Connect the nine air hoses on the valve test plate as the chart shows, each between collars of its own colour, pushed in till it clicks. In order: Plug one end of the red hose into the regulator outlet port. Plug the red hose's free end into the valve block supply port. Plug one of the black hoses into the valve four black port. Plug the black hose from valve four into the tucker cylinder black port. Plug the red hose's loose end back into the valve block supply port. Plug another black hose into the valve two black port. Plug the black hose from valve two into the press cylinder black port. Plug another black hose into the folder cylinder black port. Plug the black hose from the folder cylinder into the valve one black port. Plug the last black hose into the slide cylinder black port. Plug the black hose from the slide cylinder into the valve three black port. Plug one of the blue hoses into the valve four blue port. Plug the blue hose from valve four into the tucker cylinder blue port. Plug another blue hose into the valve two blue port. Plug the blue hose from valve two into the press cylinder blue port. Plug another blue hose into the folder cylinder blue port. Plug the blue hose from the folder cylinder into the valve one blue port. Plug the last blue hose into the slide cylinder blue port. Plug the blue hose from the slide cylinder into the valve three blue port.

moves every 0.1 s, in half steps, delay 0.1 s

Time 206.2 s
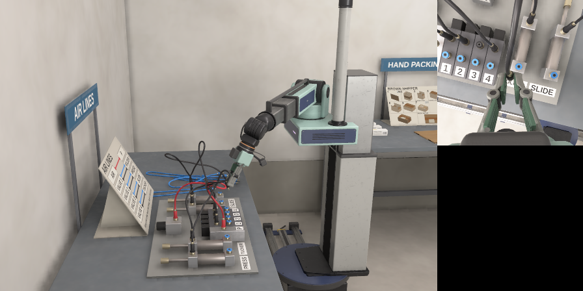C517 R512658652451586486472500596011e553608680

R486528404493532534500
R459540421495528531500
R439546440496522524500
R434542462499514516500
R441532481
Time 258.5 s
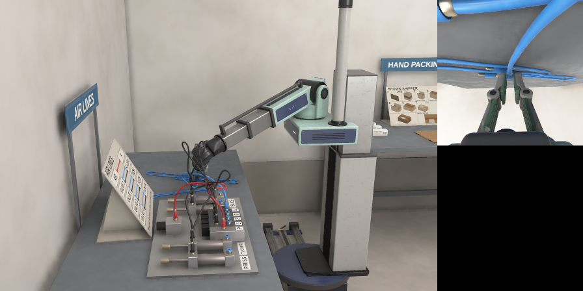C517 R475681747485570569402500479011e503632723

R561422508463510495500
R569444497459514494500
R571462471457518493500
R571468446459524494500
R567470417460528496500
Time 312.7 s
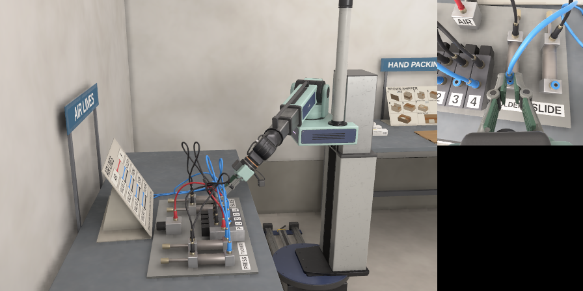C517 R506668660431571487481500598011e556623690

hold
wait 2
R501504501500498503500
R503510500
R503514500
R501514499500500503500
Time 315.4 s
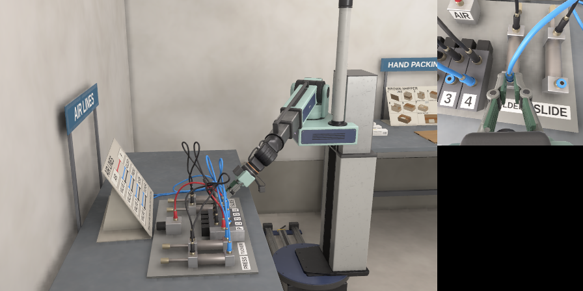C517 R506674660430570486480500598011e557628690

hold
R500498500
R500500500500500500514
hold
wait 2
R504498501
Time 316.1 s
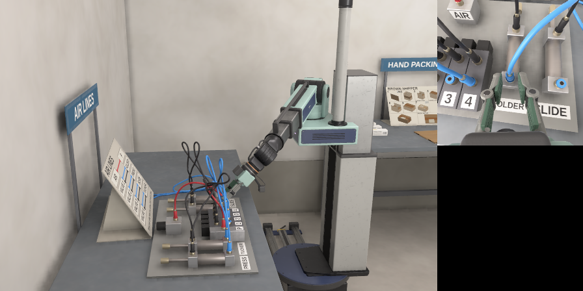C517 R506674660430570486480500598026e557628690

R519482507
R536462515500498497500
R546446535501490487500
R546440557505484477500
R530448573508478469500
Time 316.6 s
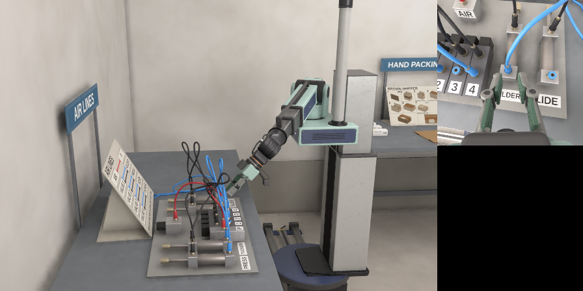C517 R513666665435574484476500597026e561619696

R515460575510474466500
R499472574512472464500
R489480572515472464500
R482490571515472464500
R477496571517472464500
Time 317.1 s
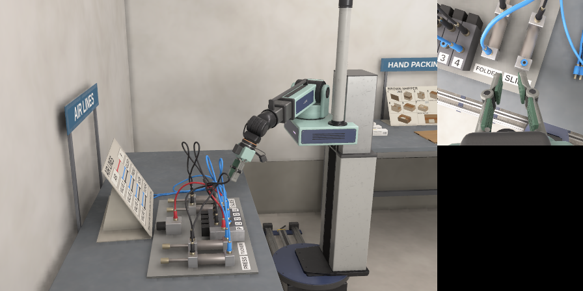C517 R513660681460590481458500591026e550607712

R474504572519472465500
R472508570520474467500
R472514570522474468500
R471518569522474468500
R469520567523472470500
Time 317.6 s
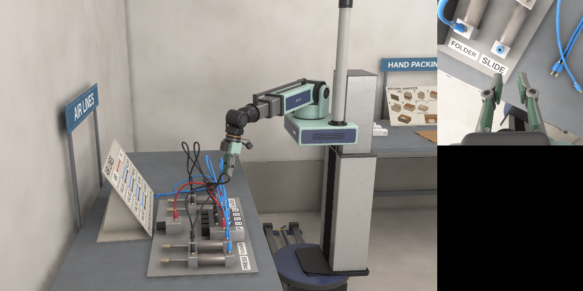C517 R506662698488599491439500579026e532604720

R468522566525472471500
R469522565527474471500
R469524565529474472500
R469524565530474474500
R469526567529474475500
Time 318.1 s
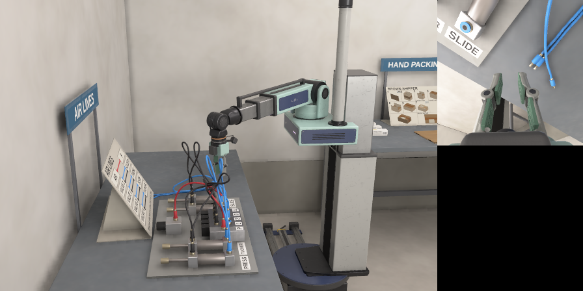C517 R500667712509599511424500565026e515608722

R470526570530474476500
R470528570530474476500
R468528569535474478500
R469528565535474478500
R472526553535474481500
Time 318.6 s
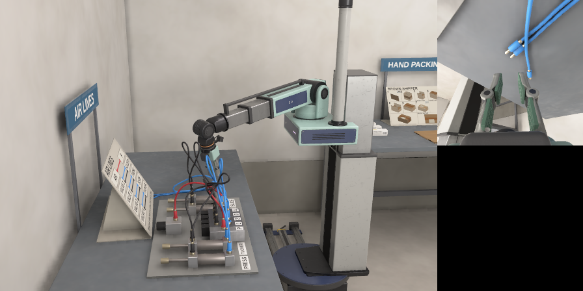C517 R494672725520592534414500551026e502617721

R472522542536476482500
R475518526535478483500
R479518516534482485500
R489522512527488489500
R496526513521492492500
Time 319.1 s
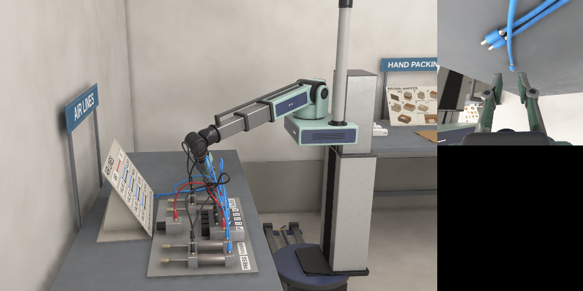C517 R489678731524577559407500537026e495627713

R499520510513496495500
R500510506507498498500
hold
hold
hold
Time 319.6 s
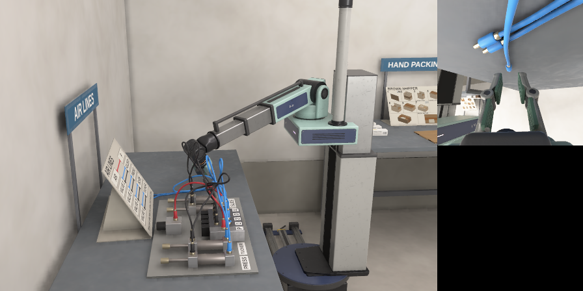C517 R489679732524574563407500536026e495632712

hold
R509506520501498499500
R517514541504498498500
R526520557
R524522559504498498500
R517528541
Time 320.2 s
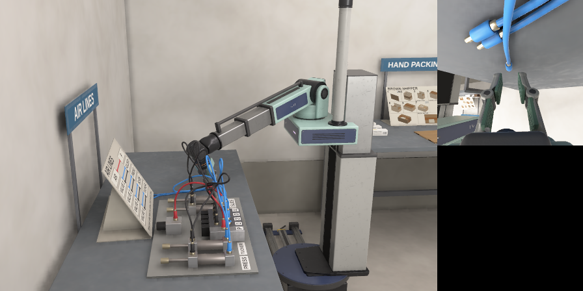C517 R493683741524573565406500534026e498635718

R508534521
R502530504
R500522500
hold
hold
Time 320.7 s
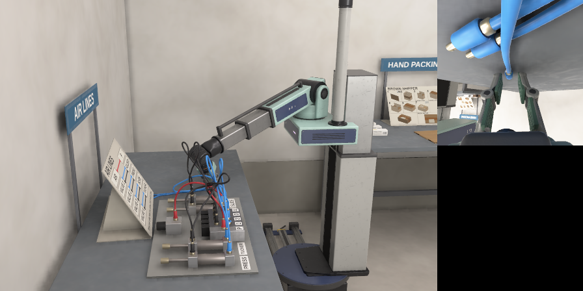C517 R493688743524572565406500534026e499640720

hold
R500500500500500500474
hold
hold
hold
R501500499
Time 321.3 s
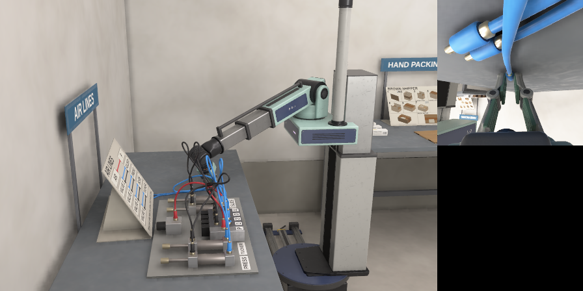C517 R493688743524572565406500534012e499640720

hold
hold
hold
hold
R500472500497502500500
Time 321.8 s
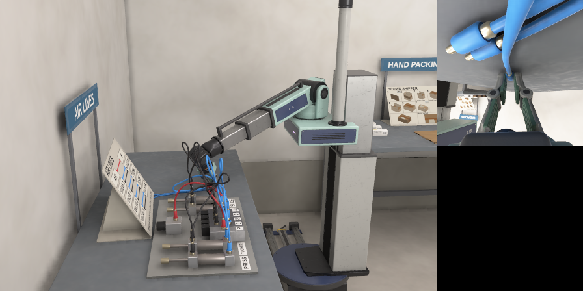C517 R493688743524572565406500534012e499640720

R503444500492502503500
R510420504482506508500
R519418504471510514500
R524434498464516515500
R528454485461520518500
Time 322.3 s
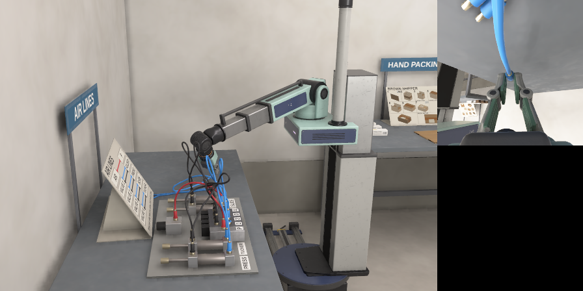C517 R496674743522582552408500539012e503622728

R530466462461522518500
R534466438462524520500
R537462408465526519500
R539460388467528521500
R540464373469530521500
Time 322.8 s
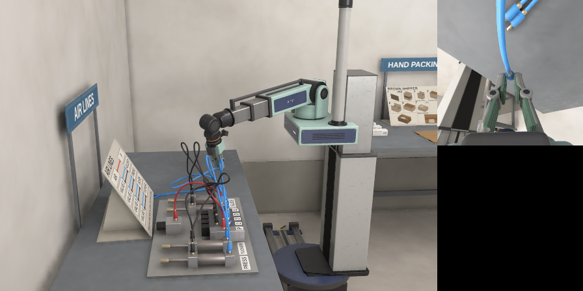C517 R503666729516596525416499555012e514609730

R540468367471530522500
R540476364472530523500
R540482364472530523500
R541490366472530526500
R541494366474530528500
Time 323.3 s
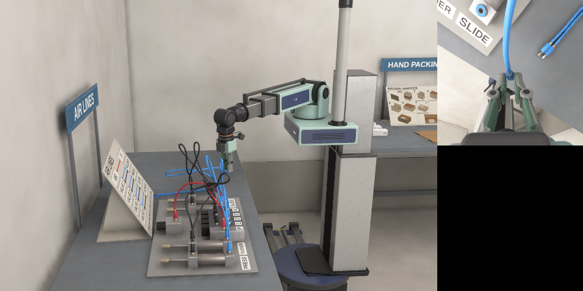C517 R512661700502600503431499572012e528603717

R541496366474532530500
R540496364474532530500
R537498364477530530500
R536498363478530532500
R534496362481530532500
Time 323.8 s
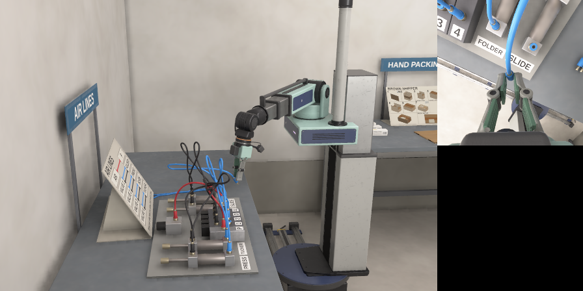C517 R520660672478597488450499586012e546604700

R534496362483530533500
R530496360485530533500
R526498359487530534500
R520500359488530536500
R510502361488532536500
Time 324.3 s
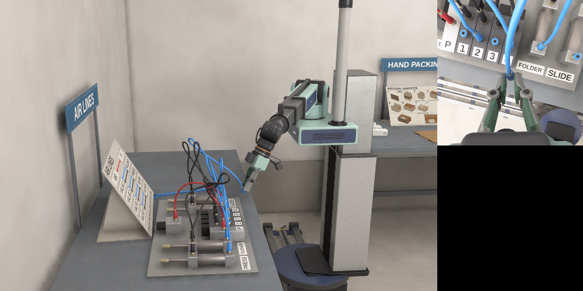C517 R526659642452587486471499596012e563608673

R492512363491532536500
R474522371493532534500
R449534394495526528500
R433538423498520523500
R431536457498512514500
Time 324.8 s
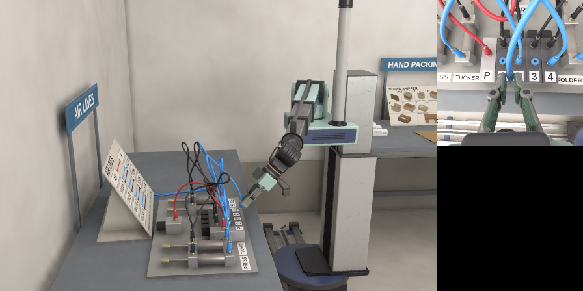C517 R520664617432573495492500600012e566619644

R440530479
R463516493
hold
hold
hold
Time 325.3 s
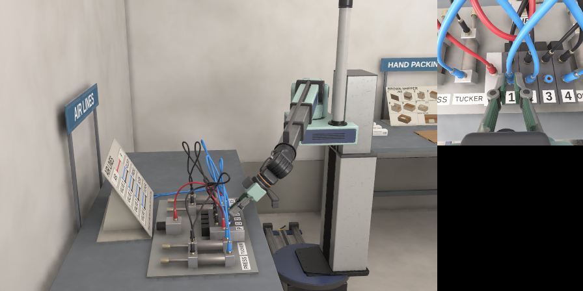C517 R512668614429571496494500600012e560624640

hold
hold
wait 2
R499506499500500503500
R499510499502500504500
R499514499
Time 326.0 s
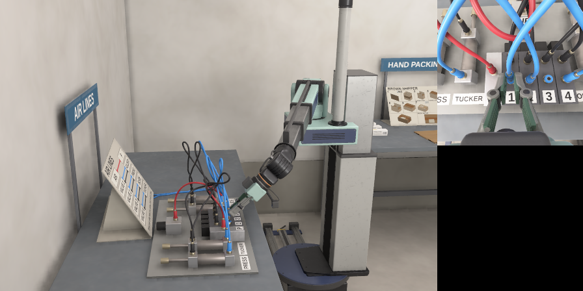C517 R512669614429570496494500600012e560625640

R500514500500500503500
R500514500
R500514500
R500512500
hold
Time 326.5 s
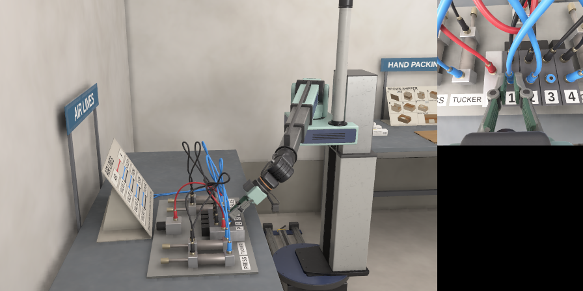C517 R512671614427569496494500600012e561628640

hold
R500514500
R500520500
R500524500
R500526500
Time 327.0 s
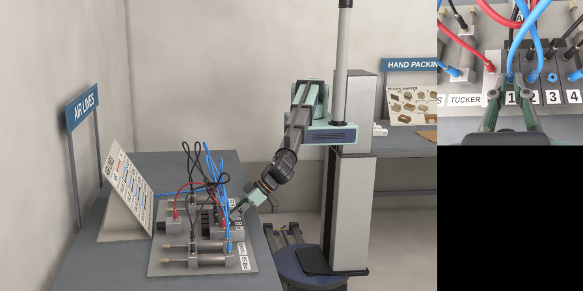C517 R512672614427568496494500600012e561629640

R499528499
R499528499
hold
R499520499
R499508499
R499498499
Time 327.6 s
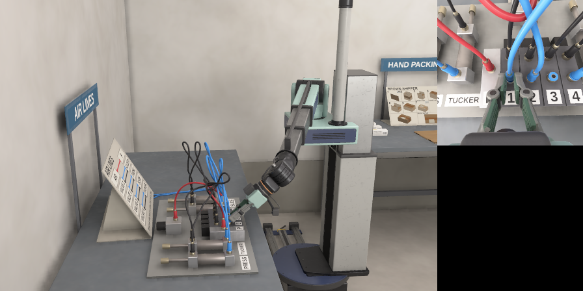C517 R512674614426567496494500600012e562631640

R499496499
hold
hold
R500496497
hold
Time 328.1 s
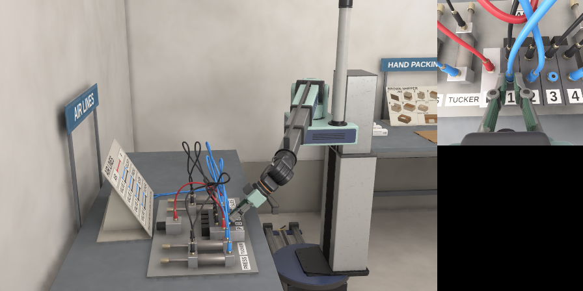C517 R512674614428569496494500600012e561629640

R500498497
R500502497500500500514
R499502499500500500513
hold
hold
R504496501
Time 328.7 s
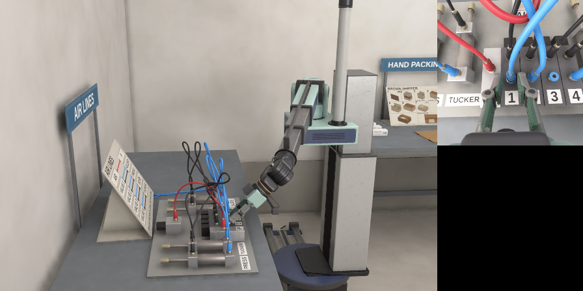C517 R512674614428569496495500600025e561630639

R521482504
R544466511500500497500
R568456536500498492500
R580456564500498486500
R569464596501498479500
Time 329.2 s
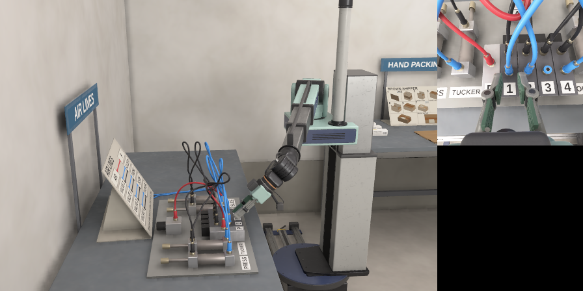C517 R522667619431572496494500600025e568622645

R550474616502498474500
R524478629502498472500
R505482634503498470500
R493484636503498470500
R483484635503498470500
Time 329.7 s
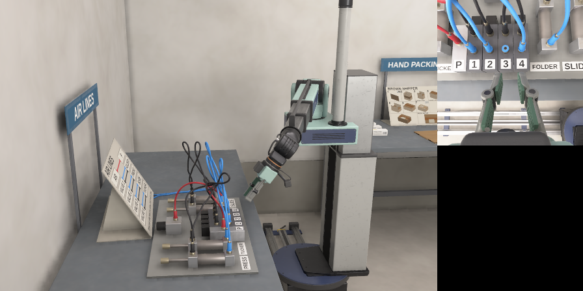C517 R527663643445583496492500600025e566612671

R478486634502498469500
R474490632502498469500
R471494632502498469500
R466496633502498469500
R460500630503500467500
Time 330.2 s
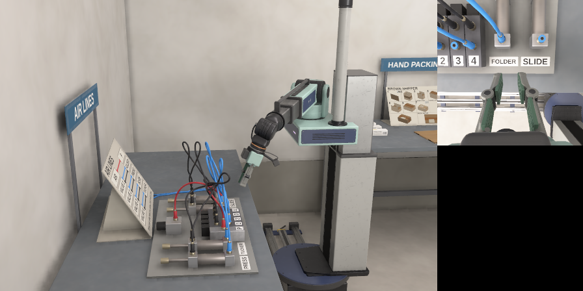C517 R522660671465594496491500600025e552605698

R454504630505500466500
R449508625505498466500
R443512622505498466500
R434516617503498465500
R427520610505498463500
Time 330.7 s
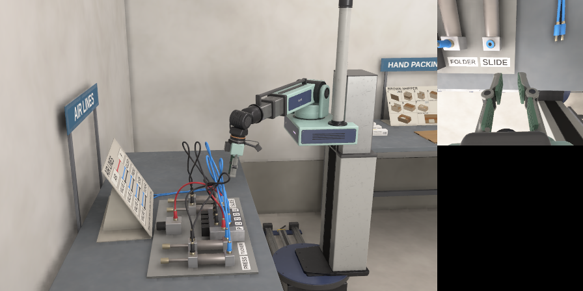C517 R511662698490599499489500599025e532604720

R419524600506498459500
R415528587506496456500
R413530569507496455500
R412530552507494455500
R416532536509494453500
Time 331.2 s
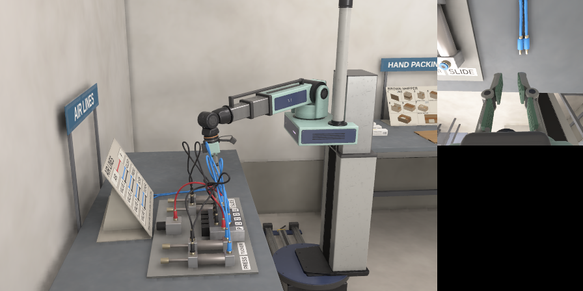C517 R494667718521598502487500599025e499610731

R420534526509494453500
R430536516507494457500
R444536510506496462500
R468538505505496469500
R486536503504498476500
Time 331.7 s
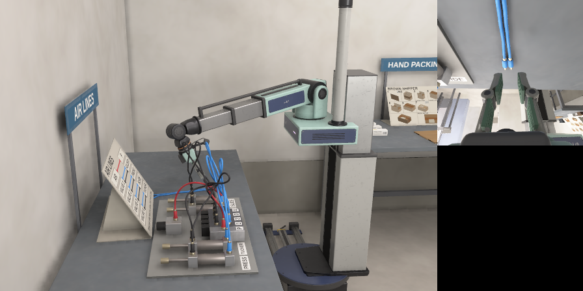C517 R479675722550586509483500599025e470623729

R499526501502498486500
hold
R500504500501500499500
hold
hold
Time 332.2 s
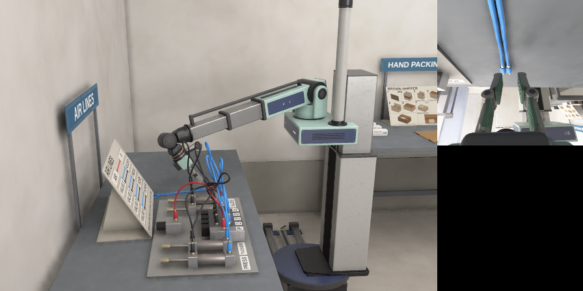C517 R478679722558581510482500598025e467628728

hold
R523506505491498497485
R546512510480498495500
R566516515471498492500
R570518516470498491500
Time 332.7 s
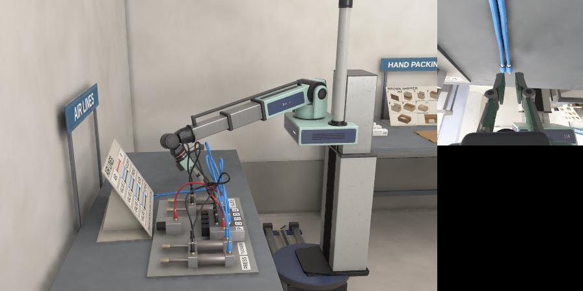C517 R484680724559580504481509598010e472630733

R568518515470496491500
R564518514471496492500
R544518511479498494500
R523520505
R507522501
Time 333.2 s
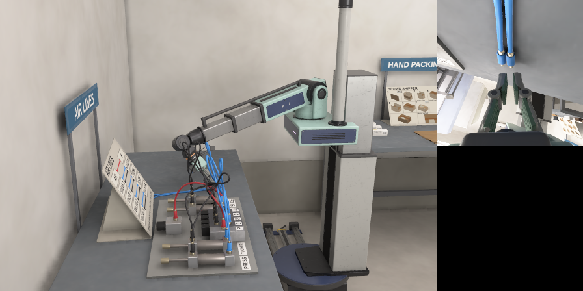C517 R495684727564577491480527594010e481635742

R500524500
R500516500
R499508501
R499502507
R498500514
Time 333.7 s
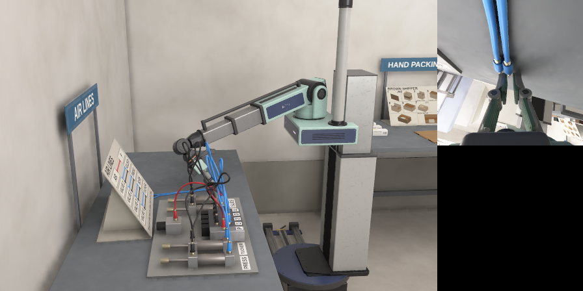C517 R495688727564576491481528594010e481638743

R496500521
R495500523503500500515
R496500516516500504500
R499500501530500506500
R501500493541500509500
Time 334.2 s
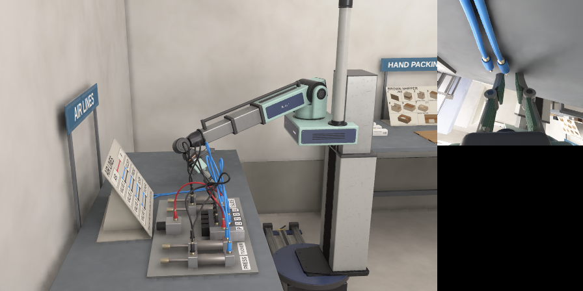C517 R495687730563578496480520596024e481637743

R502498489543500510500
R501498490531500508500
R503498491
R501498496
R499494499
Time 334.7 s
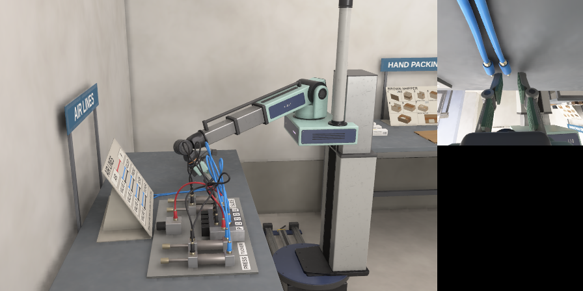C517 R495687728559580512480500598025e483636733

R480484498
R465476497
R466478495
hold
hold
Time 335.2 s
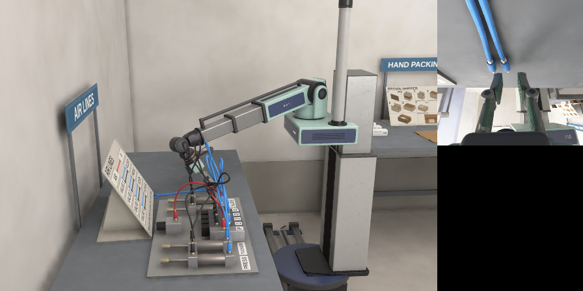C517 R490684728559580512480500598025e478633732

hold
hold
R494500495500486500492
R490500490500474500500
R488504489500476503500
R493508493
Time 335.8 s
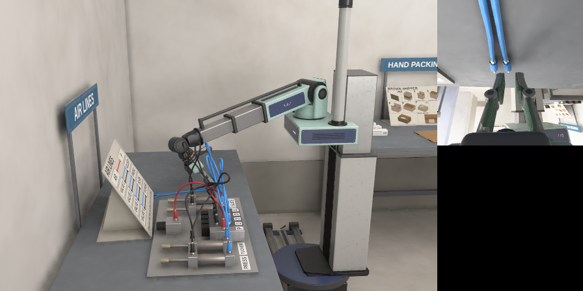C517 R489684726557580518470500595017e478633728

R497516500
R499522501500498500500
R500522500
R499516499
hold
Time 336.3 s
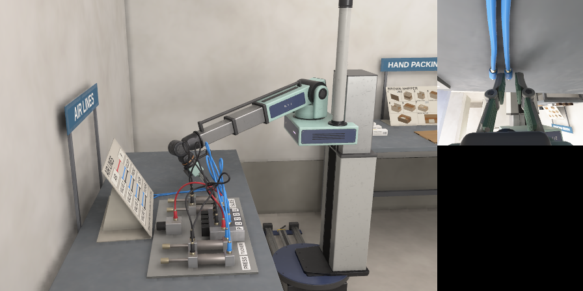C517 R489687726556580519468500595017e478636727

hold
R500502500500500500483
hold
R500500500
hold
hold
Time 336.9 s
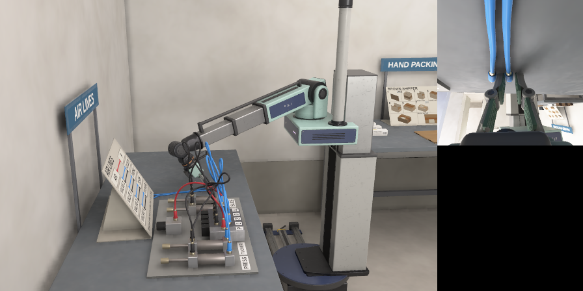C517 R488688726556580519468500595017e477636727

hold
hold
hold
hold
hold
R493484510499502507500
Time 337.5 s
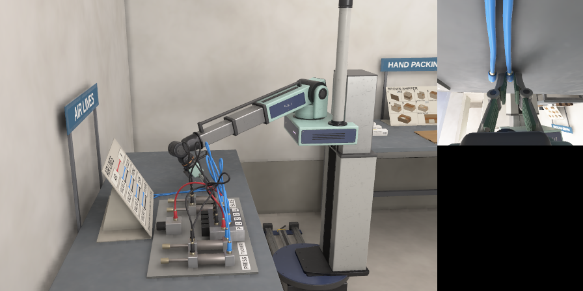C517 R488688726556580519468500595011e477636727

R485470524495500514500
R473464549493488516500
R464472568495472514500
R456484579496462510500
R450492582496458510500
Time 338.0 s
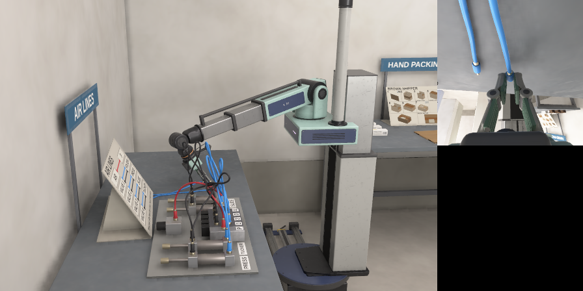C517 R483682736546586522457500590011e478628735

R447498579496456507500
R444500577496456507500
R440500573496456507500
R436500568496456507500
R430500563496456507500
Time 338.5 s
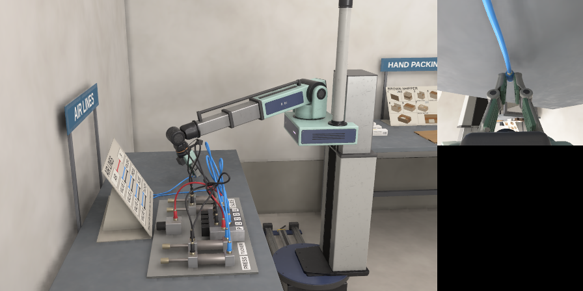C517 R470682753533589532431500572011e474627745

R427502557495456506500
R422500553495456506500
R421500549493456504500
R418500543493456504500
R415500538493456504500
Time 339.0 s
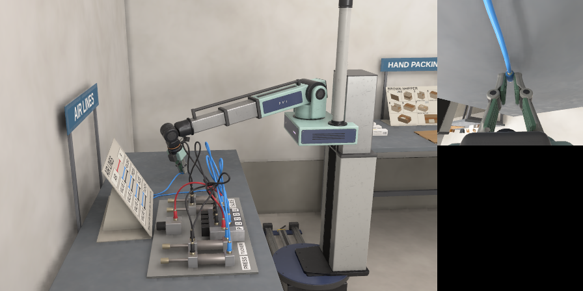C517 R452682765518592536410501543011e466626752

R413500531496456504500
R410500525497456503500
R409500521499456501500
R407500514499456501500
R407498508499456501500
